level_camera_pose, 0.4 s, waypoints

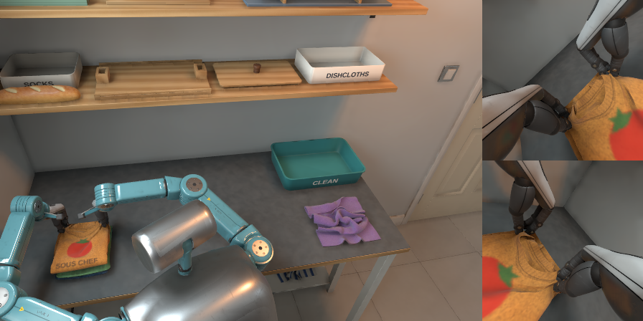R -439 1066 871, 1 99 -13, -50 12 86, 0, tips 14 41 125, 22 51 126, 2 49 124. L -572 1067 836, 10 99 -12, 7 -13 -99, 0, tips 15 -43 124, 22 -56 127, 5 -42 123. Base. Camera 1950, 4 64 77, 100 -7 0
R390767468501599487450512586000t500500500i500500500m500500500 L357767459510599488507487401000t500500500i500500500m500500500 B500500500

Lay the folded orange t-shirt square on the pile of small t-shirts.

R390767470t506536481i495474487m503490494 L357767463510599488507487401000t504465481i497526487m500506496
